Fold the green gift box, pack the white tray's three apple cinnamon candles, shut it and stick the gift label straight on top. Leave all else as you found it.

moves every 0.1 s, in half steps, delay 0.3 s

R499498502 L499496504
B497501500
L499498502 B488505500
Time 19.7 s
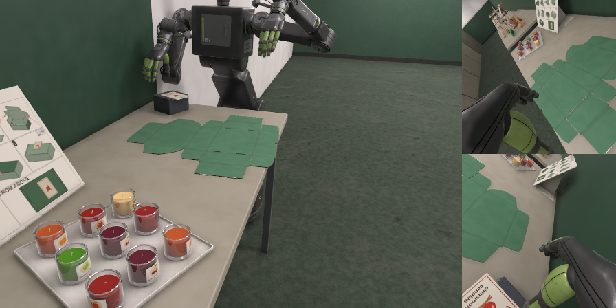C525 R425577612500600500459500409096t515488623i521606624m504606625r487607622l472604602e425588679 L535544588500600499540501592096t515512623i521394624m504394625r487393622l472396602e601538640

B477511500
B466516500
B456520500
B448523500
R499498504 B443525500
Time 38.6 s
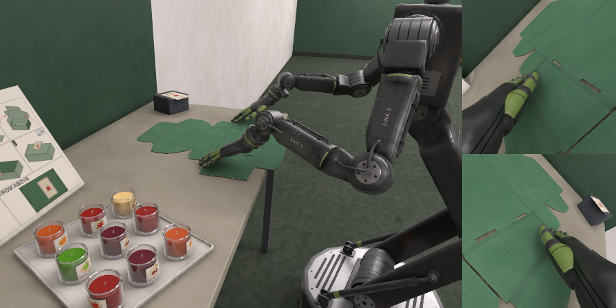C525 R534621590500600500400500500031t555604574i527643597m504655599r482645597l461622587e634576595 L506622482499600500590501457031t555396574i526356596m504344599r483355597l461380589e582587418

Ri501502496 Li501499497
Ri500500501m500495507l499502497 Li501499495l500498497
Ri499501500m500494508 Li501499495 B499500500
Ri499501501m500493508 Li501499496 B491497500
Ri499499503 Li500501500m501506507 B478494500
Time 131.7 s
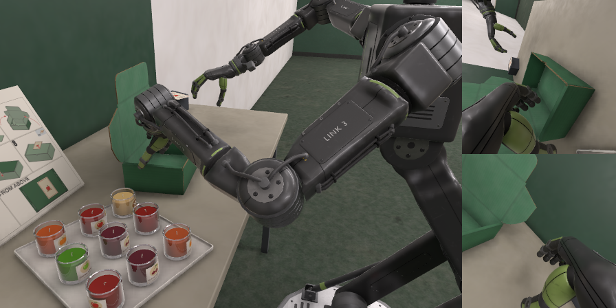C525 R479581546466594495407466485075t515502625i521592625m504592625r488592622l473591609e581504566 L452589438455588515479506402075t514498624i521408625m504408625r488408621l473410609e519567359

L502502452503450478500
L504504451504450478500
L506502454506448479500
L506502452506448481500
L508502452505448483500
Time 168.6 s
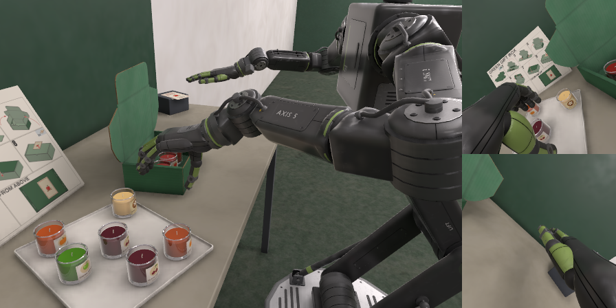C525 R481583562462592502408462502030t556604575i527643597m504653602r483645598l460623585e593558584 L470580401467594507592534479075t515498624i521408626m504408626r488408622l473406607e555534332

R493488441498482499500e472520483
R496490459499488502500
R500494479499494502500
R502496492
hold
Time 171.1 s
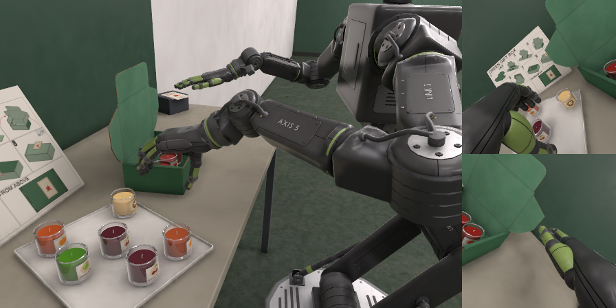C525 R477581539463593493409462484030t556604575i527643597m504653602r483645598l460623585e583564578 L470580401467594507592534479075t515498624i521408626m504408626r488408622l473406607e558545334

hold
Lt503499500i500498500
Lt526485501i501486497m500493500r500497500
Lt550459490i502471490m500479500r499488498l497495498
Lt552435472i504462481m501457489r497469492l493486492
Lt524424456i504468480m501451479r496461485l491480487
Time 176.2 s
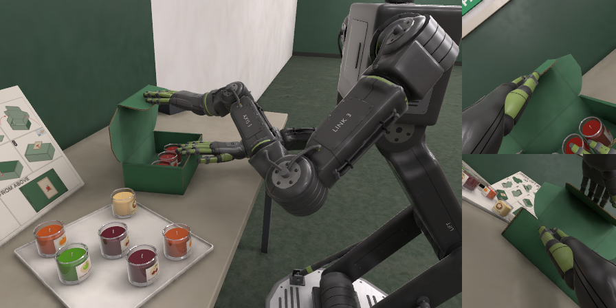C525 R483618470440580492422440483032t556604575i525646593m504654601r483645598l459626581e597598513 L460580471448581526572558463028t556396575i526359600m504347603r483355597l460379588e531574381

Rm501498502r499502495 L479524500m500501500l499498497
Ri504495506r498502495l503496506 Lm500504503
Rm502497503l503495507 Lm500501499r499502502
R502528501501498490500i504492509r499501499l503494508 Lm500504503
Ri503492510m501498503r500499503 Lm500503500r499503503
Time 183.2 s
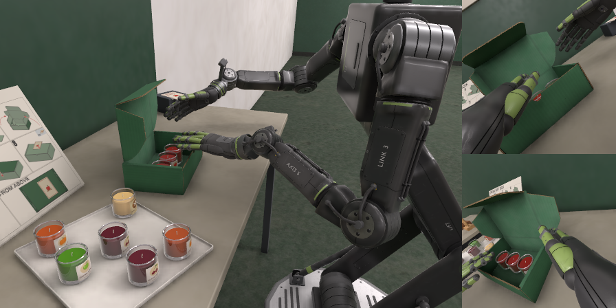C525 R473589518504552415400499495030t556604575i527644597m504653602r483645597l460623585e570568572 L483608470450583525575556465028t555396575i527357597m504350606r482355597l461378587e572596390

R464450556461500469500 L498542499e508502507
R446444553454498471500 L494542498e508502507
R436454526459494477500 L496542499m500497496e510502509
R434480482471490485500 L501538496499500496500m501503503l499500500e505500506
R454502451483490493500 Lm501503503
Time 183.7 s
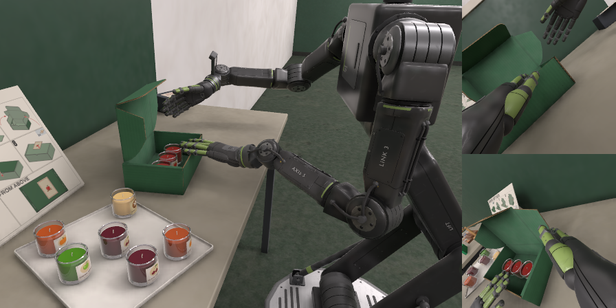C525 R466579527512528405402516492030t556604575i527644597m504653602r483645597l460623585e560565569 L483617474445581522572559464029t555396575i527357597m504347603r482355597l460376584e576598397

R497510443493498496500 Lm502501500l500501501
R533508447499508498500 Li500502503m502501500l500502502
R551502451503518497500 Lm502504503l501503503
R552496445504524495500t499501500 L503530497i500504504m501504503l501504504
R549494429504526495500i500498502 Li501503503m502505503l501504504
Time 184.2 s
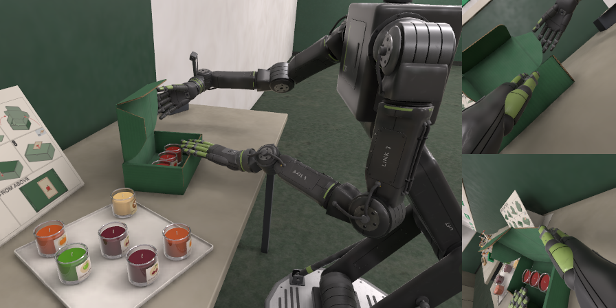C525 R461577517517512402403522486030t556604574i527644596m504653602r483645597l460623585e551566561 L483618474443579523570561464032t555396575i527354594m504344599r482355597l459373580e578598397

R538492417504526495500i500498503 Li501504504l501504504
R516492413501520496500 Lm502502500
R492492416498512499500t501500500 Li501504505m502498496l501505505
R467496429498506501500m500498503 Li501505506m501496495l501506506
R452502444499502504500i500498502m501497504 Li502506507m500499501l501506507
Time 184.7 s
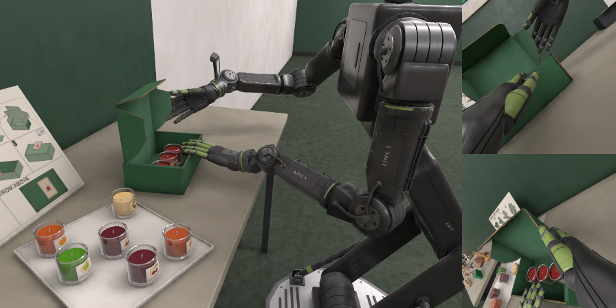C525 R470576501493515401404525510031t555604574i527645595m504655600r483646597l460623585e569570569 L483619475444580522571560464031t555396575i526353591m505348602r482355597l459374580e578598398

R446508458499500504500t501500500i500499500m502495506 Li502506509m499499501l501506507
R450510472499498504500t499500500i500501499m502495506 Li502507510m499501503l501506508
R471506485t499500500 Lm499501502
R490502493t497501500m500496505 Li501512514m499502503l502506508
Rt498501500m500496504 Lm500504504l502507508
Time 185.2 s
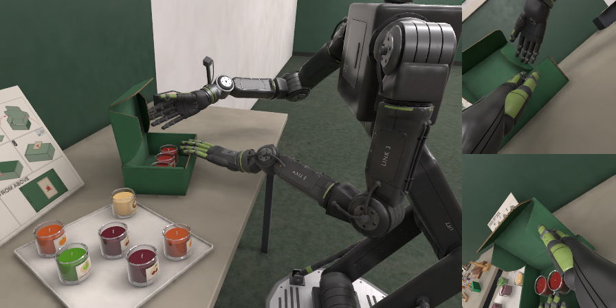C525 R459577489488513402404523514030t557603574i527643598m505655600r483645597l460623585e559573560 L483619475444580522571560464034t555396575i527351590m505344598r482355597l459376581e577598398

Li501512513
Rt502499500 Lm500503504l502507508
Rt501500500m500499501 Li502512512m500503503l502507508
Li502512512m500502502l502507508
L504534495i502512512
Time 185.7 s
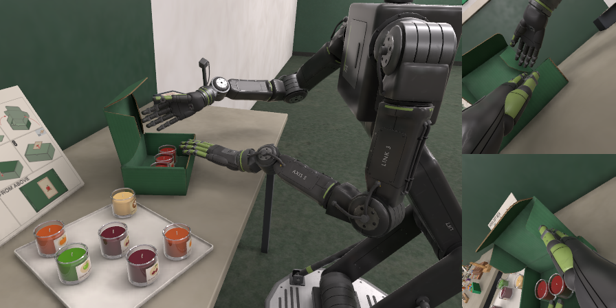C525 R458577488489513401404522514029t555604574i527644597m505651604r483645597l460623585e558573559 L482618475443579523571561464031t555396575i527354594m504347602r482355597l460377584e577598398

Rm500500501 L502540494m500501502l502507508
Rm500500501 L502544494
R490502497500496500500m500500499 L502546494i501512512m500500501l502507508
R478502497500488500500m500501498 Lm500501501
R466502494500482500500m500502497 Li501513513m500500501
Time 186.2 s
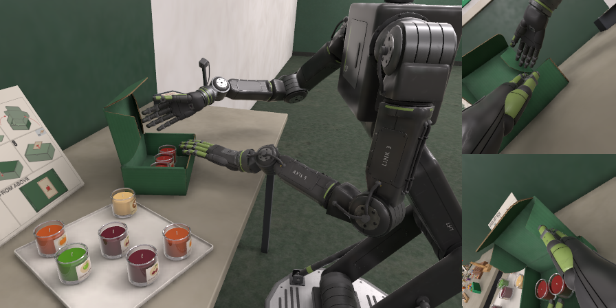C525 R458577488489513401404522514029t556604574i527644597m505652604r483645597l460623585e558573559 L482618475442578523570562464030t555396575i527355595m504347602r482355597l460377584e578598398

R461502490500478500500m500500499
R465502491500480500500m501500500 Li501513514m500502502l502508509
R477502493m501500500 Li501514514l502508510
R487502494m501500500 Li501515515
Rm501502498 Lm500502502
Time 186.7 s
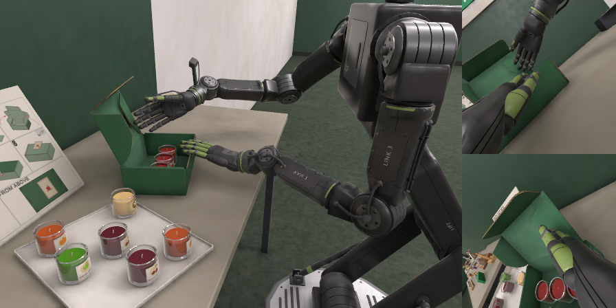C525 R453577487502513401403523501028t556604574i527644597m504651604r483645597l460623585e549572552 L482619475442578523570562464031t555396575i527355594m504346601r482355597l460376583e578598399

Ll502510511
Li501515514
Rm500504496 Li501515514m500499500l502510512
Lm500499499l502511513
R490506497500500500500m499505495 Lm500499499
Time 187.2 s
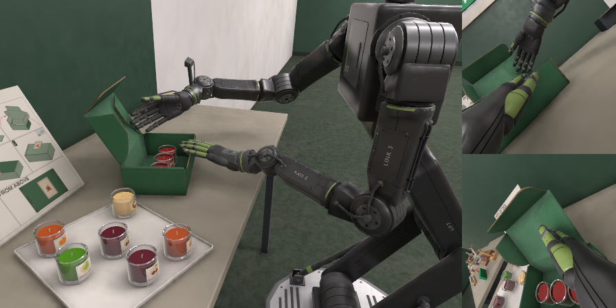C525 R452577487503513401403522500028t556604574i527644597m505650605r483645597l460623585e548572551 L482618475441578522569563464029t555396575i527356597m504348603r482355597l460375582e578598399

R488508498m498506494 Lm500504504
Rm498506493 Lm500504504l502511511
Rm498507491 Lm500500499l502510510
Rm497507491 Li501511511m500499497l502511510
Rm497506492r499500500 Li501510510l502509509
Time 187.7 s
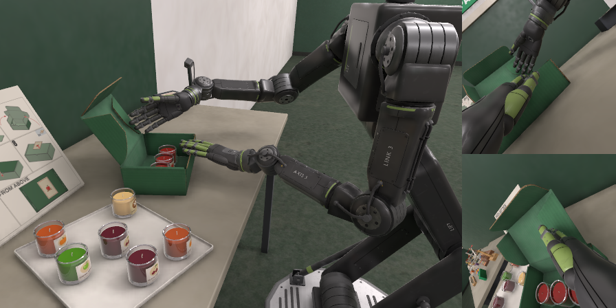C525 R452577486503513401402522500029t556604574i527644597m506652605r483645597l460623585e547572550 L482617475441577522569563464028t555396575i527358599m504348604r482355597l460377585e578598399

R491504503499502498500 Lm500499497
Rm497506492 Li501512511m500499496l502509508
R493506504m497506492
Li501512511l502508507
R488506505m497506491 Lm500500501l502508507
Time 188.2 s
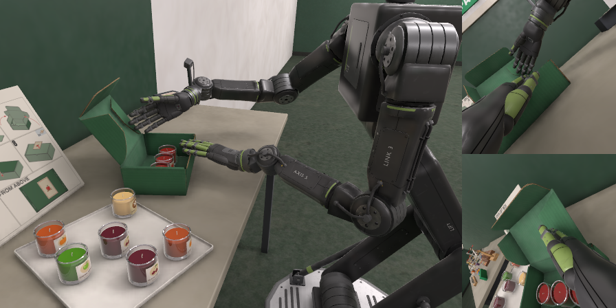C525 R451577486503512401402522500029t556604574i527644597m505652603r482645597l460623585e547572550 L482618475441577522569563464029t555396575i527357598m504346602r482355597l460377585e578598399

R486508504 Li502513513m500502504l502509508
Rr500500499 Li501514514m500502503l502509508
Rm497504494r500501499 Li501515515m500501501
hold
Rr500501499 Li501516515m500499500l501508509
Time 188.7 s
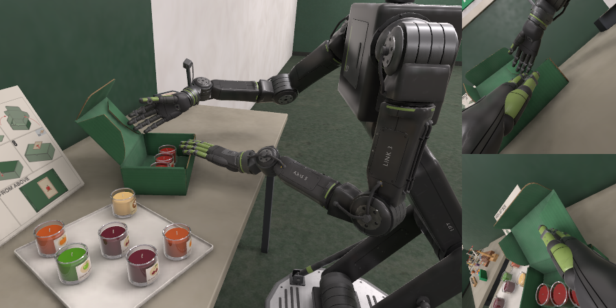C525 R451578486503512401402522500030t556604574i527644597m505654600r482644598l460623585e547572549 L482619475442578523569562464030t555396575i527354594m504347602r482355597l460378584e578598399

Rr500501498 Li501517516l501507508
Rm497504496 Ll501508509
R502502507501500498500m497503496 Lm500502502l502509510
R530498518503500497500m497503496 Li501517516
R558494530504500495500m497503497e550498561 Lm500502502
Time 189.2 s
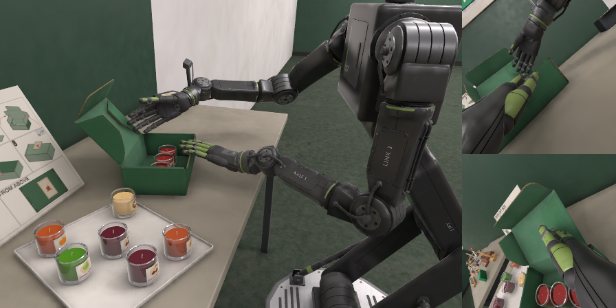C525 R451578486502512401402522500030t556604574i527644597m505655599r482644598l460623585e547572549 L482619475442578523569563464031t555396575i527355595m504345600r482355597l460377584e578598399

R570494544502500494500m497500501r500500501e564494572 Li501517516l501509510
R571494555503500497500m499500501
R568500567512498502500m501498503 Li501518516
R558500564525496508500m503497503
R535490542540500514500m503497503 Li501518516l501510511
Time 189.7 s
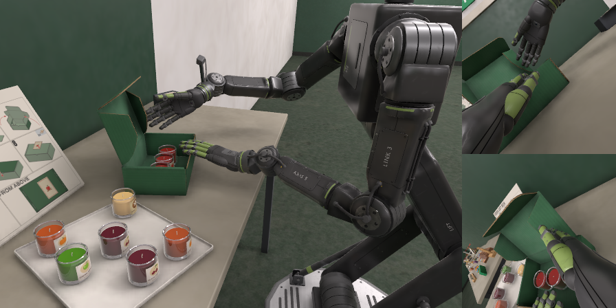C525 R465576495502515401403524501031t556604574i527644597m501656598r482646597l460623585e560571563 L482618475441578523569563464030t555396575i527356596m504347602r482355597l460376584e578598399

R507478517549504519500
R479468500553508518500r500500499 Li502518516
R458464494554510516500 Ll502511512
R448460493556510515500r500500499 Lm500500499
R446460492557510511500 Ll503512512
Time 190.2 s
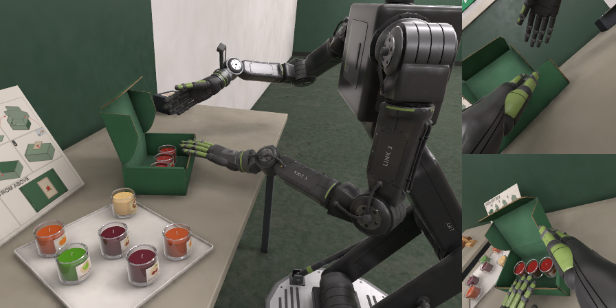C525 R473573505496549413401510510030t556604574i527644597m504653601r482645598l460623585e566560576 L482618475441578523569563464029t555396575i526357597m504347602r482355597l459376583e578598399

R444456493558508509500r500500501 Ll503513513
R443454489558504507500 Lm500499500
R439456481560500503500 Li501516515l502510509
R437462468557494497500
R432474450553484489500r500500499
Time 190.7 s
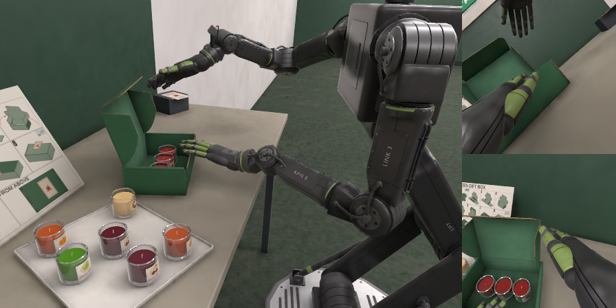C525 R459562504483585450402492518030t556604574i527644597m505653601r482645597l460623585e546550569 L482618475441578522569563464029t555396575i527358598m504347601r482355597l460378586e578598399

R434490436544474484500 Li501517515
R440512429533468481500r500500499 Li501516515
R455528434523468480500 Li501517515l501510510
R486532450514474481500 Li501517515
R518528468507484485500
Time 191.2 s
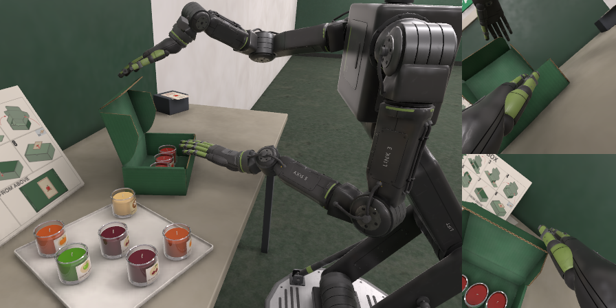C525 R443558492498599490400498498030t556604574i527644597m505653601r482645597l460623585e523534545 L482618475441578523569563464030t555396575i527356597m504346602r482355597l461378586e578598399

R548514487502492488500 Ll501509509
R568502498502498488500
R575494502502500486500i500501499e512500535
R575496502503500484500 Lm500500499
R571500501504500480500i500499501
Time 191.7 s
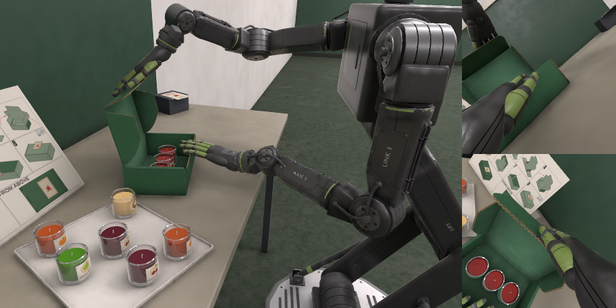C525 R450562484513599498402512484030t556604574i527645595m505653601r482645597l460623585e521534540 L482618475441578523569563464030t555396575i527357597m504346602r482355597l460378585e578598399

R567508499503500476500 Lm500501500
R563516500503500476500i500498502 Lm500500501
R560526502504500480500i500498502
R555540504502504486500i500498502
R536552505501506490500i500499500 Lm500499499
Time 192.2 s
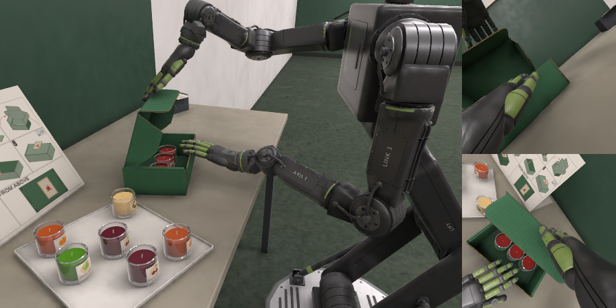C525 R470563484528596500405528485030t556604574i527644596m505653601r482645597l460623585e523535545 L482618475441578523569563464030t555396575i527357597m504347602r482355597l460378585e578598399

R493560502i500500498 Ll501508509
R452566500501502498500i500501498
R432566498i500501497 Lm500501501
R432562498i500502496 Lm500502502l501508509
R440556498i501503494 Lm500501501
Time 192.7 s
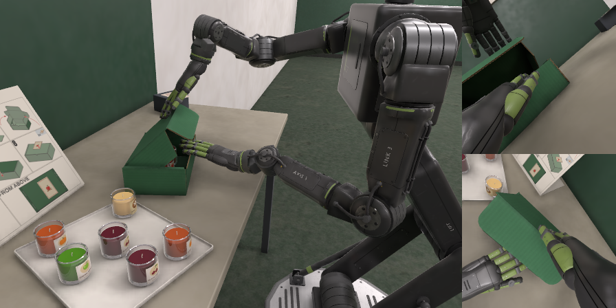C525 R474576485534594500407534488028t556604574i527642599m505653601r482645597l460623585e525542546 L482618475441578523569563464031t555396575i527357597m504344600r482355597l460376584e578598399

R452550500499500502500i501503494 L504542495496498484500m500501501
R462546501i501503493m500499501 L503528497496494484500i501517516l501509510
R468544501501500502500i501503493m500499502 L502512501498490485500
R471542500501500504500i500502496 L501494504498486487500l501509509e485498508
R477538499i500499503 L501480504497486489500i500515513l501506506e474496505
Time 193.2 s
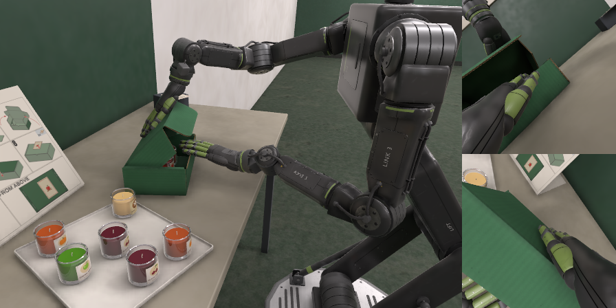C525 R460590485533594500406533488030t556604574i527645595m505654601r482645597l460623585e523545538 L482618475441578521570562465029t555396575i527357598m504346602r482355597l460376585e579599400

R487522500i499499503 L501474504498488491500i500510508l501505504e468496501
R498508499t499499502i499496505m500500499r500500501 L511474499i500505504l500499499e475498486
L544480480500508494500i499501500l500495495e499496448
R504500499 L575480458502522492500i499490492l500494494e527490412
Rt499499503i500499502 L591472442502532492500i499488489l499494494
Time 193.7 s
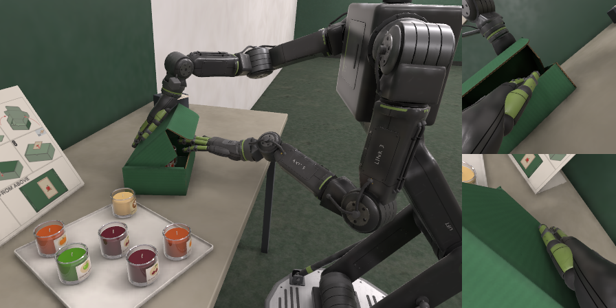C525 R455597485531595499406531489029t556605573i527645595m505653603r482645597l460623585e523547535 L483612476444581515577558473022t555396575i528371610m504347602r482355597l461385593e574598401

L580452435500540492500i500489489
L548420431498546491500i500496495
Rt500498502 L512400441498542493500i500497497
Rt501498502 L483412474499528498500
Rt500498502 L472440502502514501500
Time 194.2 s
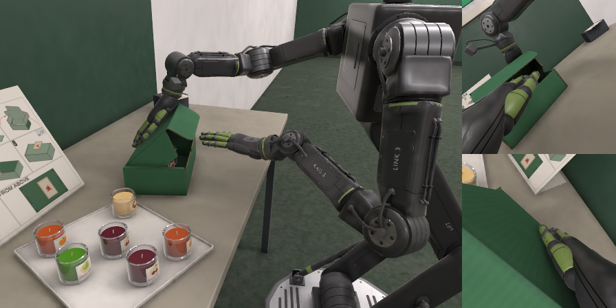C525 R455597485531595499406531489029t555604574i526644596m505653602r482645598l460623585e523547535 L501604464455584529571554454029t555396575i527358599m504347602r482355597l460377585e577593376

Rt499499502i501499501 L483468509i500499499
Rt502498502 Li500499498
Rt503498502
Rt502498502i500499501
Li500499498
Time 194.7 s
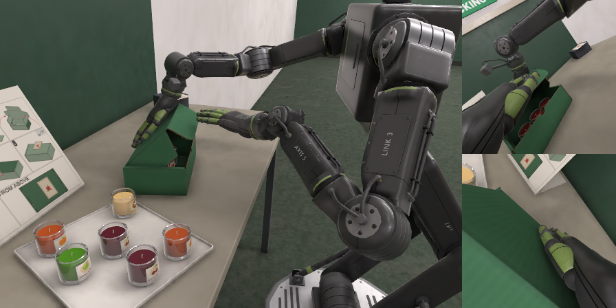C525 R455597485531595499406531489030t556604574i527643597m505653602r482645598l460623585e523547535 L498587459462585536562553442030t555396575i527356596m504347602r482355597l460377585e558579359

Rt499499502 Li500499498
R504500499 L495504503501500502500
R507500496t497500502 L479522508503496505500
R511500493t500499502i499500500 L465540512505494506500
R511502493t500499502 L465544510505496506500
R508502494t500499502 L474540505501498502500e500506508
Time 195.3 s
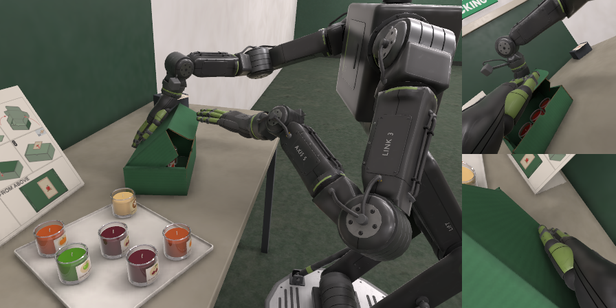C525 R455597485531595499406531489030t556603574i527643597m505653602r482645598l460623585e523547535 L496588459461584537561554442028t555396575i526359600m504347602r482355597l460377585e559580360

R507504496501498502500 L477534499497500497500
R507506496501498504500 L480528496494500492500l501502502
R505508497500498506500t502499501i501499501 L485518493489500488500
R504510499500498508500t503498501 L492512493488500486500l500500499
R506512500499498510500t504498501i502499501e509508517 L499514496490500486500
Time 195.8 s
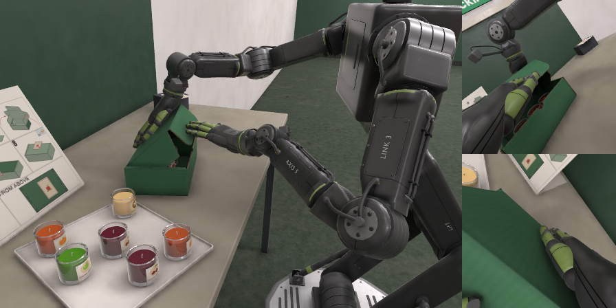C525 R456597483529596499405529489029t552605575i526644596m505653602r482645598l460623585e524548536 L488599461459583537562555444028t555396575i526359600m504347602r483354597l460377585e558582363

R506516500500498515500t505498501e513510521 L505518497491498489500r497503504
R504518499499498516500t506497501 L505518497491498489500r496504505
R504520499499498518500 L502518499491500489500
R504520499497498518500t505497502 L501518498491500487500
R505520497497496518500t503498502i500499502 L502520499493498488500r494503504
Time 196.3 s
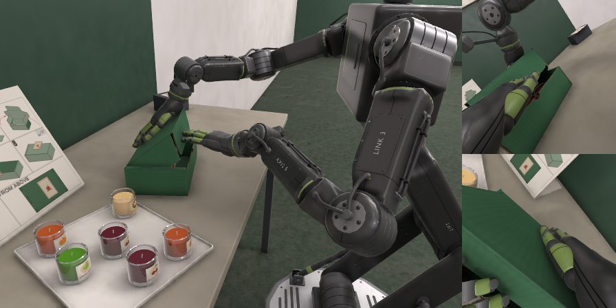C525 R456599483518598498402518489029t554605574i527644596m505653602r482645598l460623585e527551541 L488603459465589530566546441028t555396575i526359600m504347602r487352594l460378585e554580362

R504520499499496518500t503498502 L502522499r493503503
R504520499499498516500t504497502r500501499l500499501 L507518498496498493500r492503503
R504520499499498516500i500499501 L517502493496498493500r491504503
R502520499499498516500r500499500 L527490485496498493500r490501501
R503520497499498516500i500499501r500500499l500499502 L529488480494500492500r491500498
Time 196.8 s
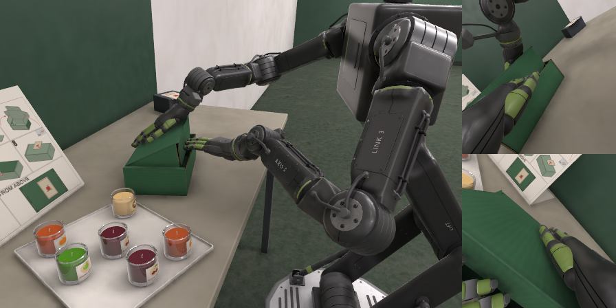C525 R455604483501600495401500489030t556604574i527645595m505653602r482645597l460624584e532556545 L490608459470592526568540438028t555396575i526359600m504347602r488356599l460378585e554580363

R503520497497498518500t502498502i500498502r500499500 L526490470494504492500r494499498
R501522498497498518500l500498502 L523482453494508492500r499498497
R501520498499498516500t502498501i500497503l500498502 L518470441495506490500r505497498
R501520498499498516500l500499501 L503454440495502482500r506497498
R499522498497498516500l501497503 L484448449497498476500
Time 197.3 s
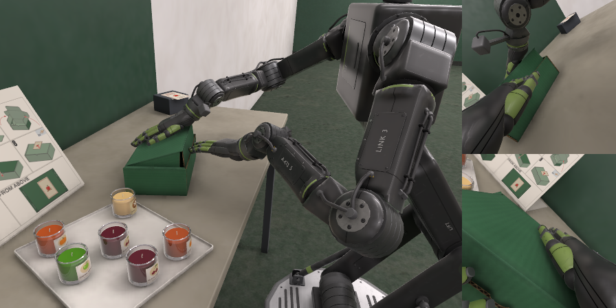C525 R454607483483598492402483489030t556603575i527644596m505653602r482645597l460624584e537562548 L496607453476595522569533436028t555396575i526359600m504347602r476358600l460378585e555574355

R499520498497498516500t501499501e515520498 L460456461496496478500
R499520498497498516500e515520498 L447476474498498485500
R499520498498498514500t500500501e516522494 L453504488500498492500
R499518498498498512500t498500501e514520494 L470530497
R501516498499498510500t496501501 L487546502500500500500
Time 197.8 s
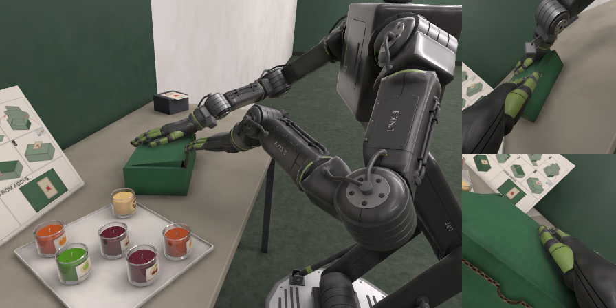C525 R452611483467594491407466489030t556603575i527643597m505653602r482644597l460624583e542568548 L492596439491598519573519435028t555396575i526359600m504347602r482355597l460378585e547560346

R502506499t497501501 L498550501
R509478498499500496500 L501550502
R516450503500500492500t497501500l501497505 L503540503
R523430513503498490500t501500499i500500501l501498503 L504526499i500498498
R532430533503496489500t503500499i500501499l500500499e495452551 L504510499i501499498
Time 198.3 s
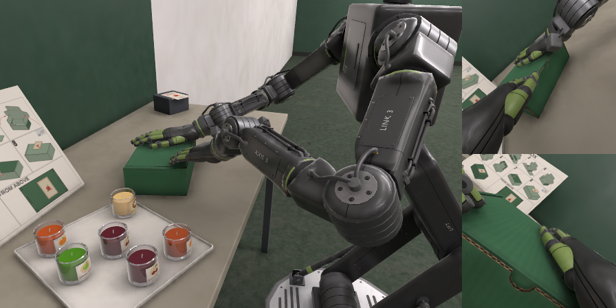C525 R451612483458590490410457490029t553604575i527643597m505653602r482644597l460624583e544571548 L486606438494598519574518435029t555396575i526359600m504346602r482355597l460378585e548564349

R551440559505494489500i500501499l500501498e517450574 L504478499
R569450582505494489500i500501499e542450590 L504450493i501503502m499504505r500504504
R577454590505492491500t501500500i500501499e557446595 L509440471494494498500i500500499m499503503r500503503
R574454585507492492500 L517450443493490502500i500499499m500501500r500500501
R561460567506494494500i500500499 L526470414493486502500i500499499m500499499r500499499
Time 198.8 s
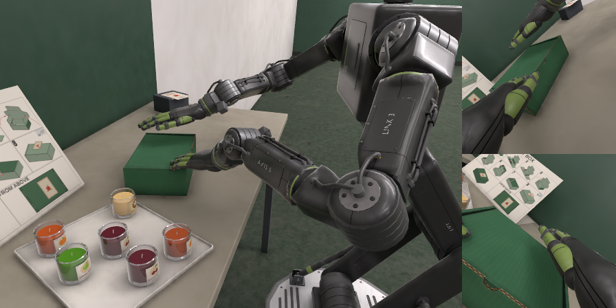C525 R461597491467594492407466486029t555604574i527643598m505653602r482644597l461622586e547559564 L486606438493598520574519435029t555396575i527358599m505346601r482354597l460378585e548562348

R542470546504496495500t497501500 L525482397495482503500i500499498
R520486523t498501500 L523490390494480505500i500498498
Rt500499500 L521492398493482504500i500497496r500501500
Rt501500500i500500501 L518492420495484503500r500501500
Rt499500500 L514492446495490503500r500497496
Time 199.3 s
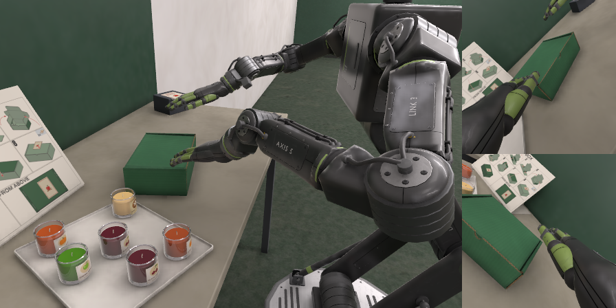C525 R477587509473596494406472480029t555604574i527643596m505653602r482644597l460622585e559549579 L491596418488598514581518444028t555396575i527359600m504346602r483357600l460378585e561544333

Rt500501500 L508496473498496501500
Ri499500500
Rt501500500i500501499
L502498501
Rt501499500i500499501
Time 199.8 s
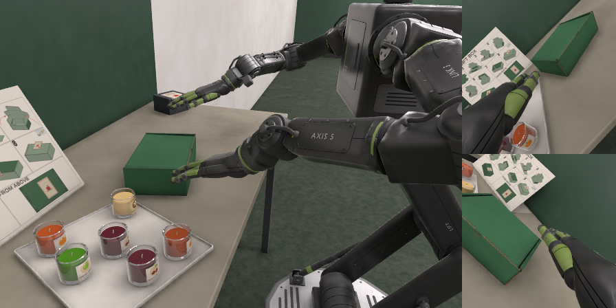C525 R477587509473596494406473479030t556604574i527644597m505653602r482644597l460622585e559549579 L494595402484598509585518451030t555396575i527356597m504346602r483359602l460378585e567530328

Rt513488507i499492508m500497504r500497504
Rt522462524i499485515m501484514r501466521l501488510
Rt508433540i498471522m501470520r505418513l507452519
Rt470414543i498471519m502465518r507405472l516423495
Rt445423526m501471509r506437452l515435466
Rt450451508i499490505m500483503r503480459l519471458
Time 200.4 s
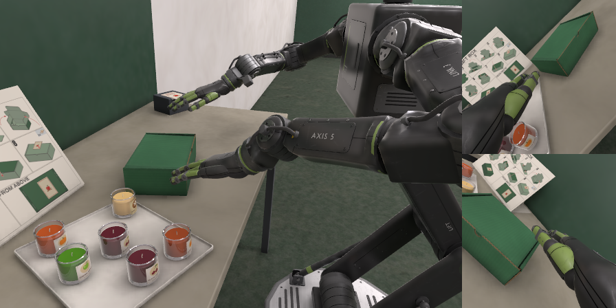C525 R477587509473596494406473479042t575581589i526633608m505642612r483622614l461614593e559549579 L494595402485598509585518451030t555396575i527356597m504346602r483359602l460378585e567530328

Rt474475498l506496477
Rm500498500r500499494
R502498513500502500500t494508500i500492501m500491500r500500497l500500498
R503498545501512498500i500488501m500487500
R505498581499522498500t497514500m500487500
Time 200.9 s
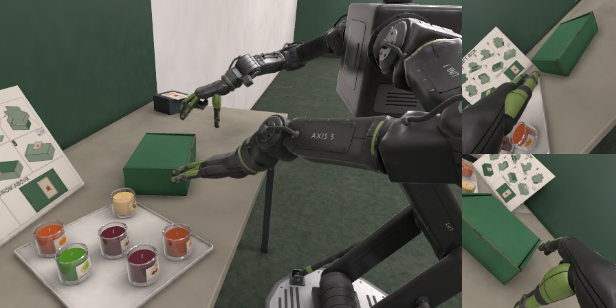C525 R477587509473596494406473479096t520490624i524605625m506607625r490540568l479539561e559549579 L494595402485598509585518451030t555396575i527356597m504346602r483359602l460378585e567530328

R507498609499530498500t499511500i500495498m500488500
R506498625501534498500t500510500i500493499m500488500e552464535
R507498630502536499500i500491499m500495500
R507496630502536501500i500495500m500496500
R507496630502536501500i500501500m500499500
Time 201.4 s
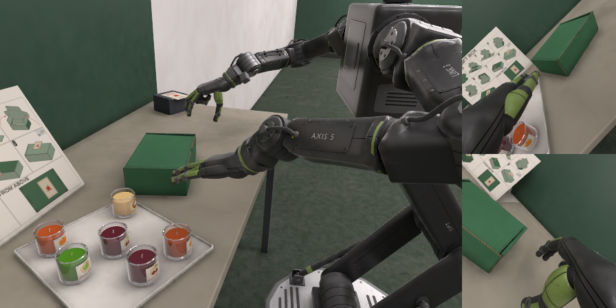C525 R477587525474597498404474493072t515504624i524592626m506591625r490540566l479539560e567546584 L494595402485598509585518451030t555396575i527356597m504346602r483359602l460378585e567530328

R509496630502536501500t500506500i500499501m500496500r500500499l500500499
R509494628501536502500t500501500i500499500m500499500r499500500
R509494628503536503500t500505500i500495500m500497500r500500499
R509492628503536503500t500498500i500499500m500501500r500500501
R512494627505536504500
